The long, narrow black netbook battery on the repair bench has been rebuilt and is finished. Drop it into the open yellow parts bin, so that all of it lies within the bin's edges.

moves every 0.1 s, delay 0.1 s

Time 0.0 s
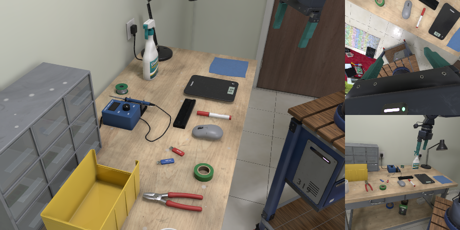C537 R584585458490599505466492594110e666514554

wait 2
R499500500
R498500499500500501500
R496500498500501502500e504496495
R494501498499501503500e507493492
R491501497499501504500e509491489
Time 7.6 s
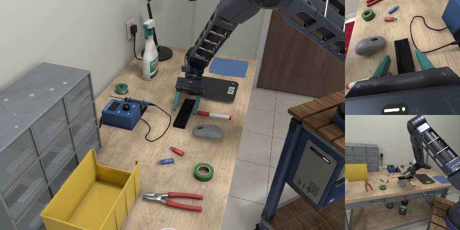C537 R515678490476561424405500530067e565548458

R499511498
hold
hold
R500499500500500500460
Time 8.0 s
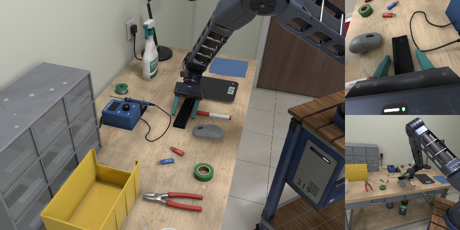C537 R515681490477561424404500529067e562552458

R500499500500500500460
R500499500500500500460
R500500500
R500500500500500500460
R500500500500500500490
R500500500500500500490
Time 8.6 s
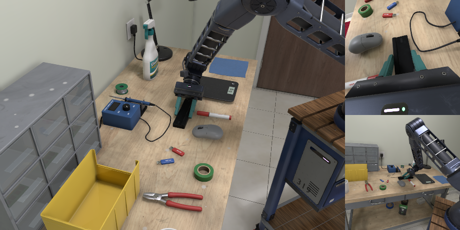C537 R514681490477561424404500529046e562552458

R500500500500500500490
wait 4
R499490497
R497478493
R494462488
R491453484e524468485
R488446479e528465482
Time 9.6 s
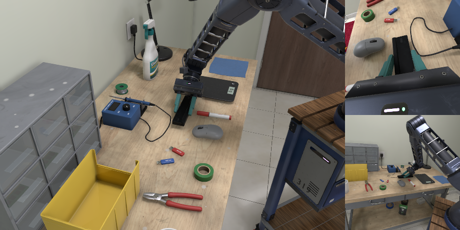C537 R514675488477561424404500529046e566547457

R485445474e530465481
R482447468e530467481
R479451463499500500500e529471480
R476457458e525477479
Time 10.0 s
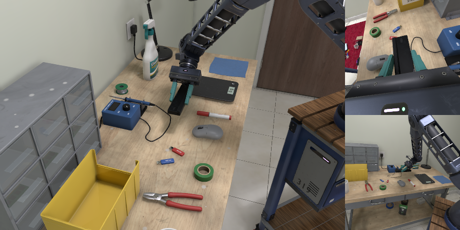C537 R509657479477561424404500529046e576535450

R474464453e522483479
R471473449499500500500e517489478
R470480446e512494478
R469486444499501501500e508499477
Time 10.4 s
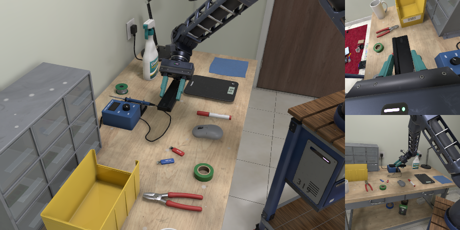C537 R500644463477560424404500529046e584529443

R469490444499501501500e505503477
R469493444
R468494444
R468495443499501500500
